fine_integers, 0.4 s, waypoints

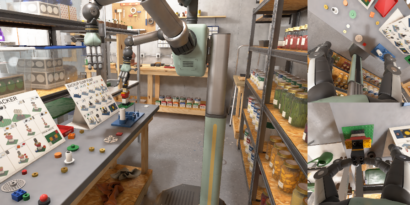R 597 -321 196, 13 -1 -99, 5 100 0, 27, tips 0 -25 128, 23 78 145, 0 20 130, -23 78 145. L 464 387 398, 0 -1 -100, 54 -84 0, 126, tips 0 76 145, 23 -74 147, 0 -74 147, -23 -74 147. Base. Camera -95 1378 502, 25 -93 -25, -97 -26 1
59701,-32126,19580,728,30149,-116,2727,0,-2496,12817,2303,7796,14469,0,2001,12954,-2303,7786,14524,46392,38702,39786,30086,8866,-49,12610,0,7572,14487,2303,-7404,14655,0,-7404,14655,-2303,-7405,14655,0,0,0

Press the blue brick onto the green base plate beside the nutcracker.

59442,-32023,22392,715,30153,-82,3993,0,-2876,12919,2303,9597,13401,0,2709,13004,-2303,9681,13367,46445,38702,39731,30171,8686,18,12610,0,7574,14486,2303,-7404,14655,0,-7405,14655,-2303,-7405,14655,-12,60,3
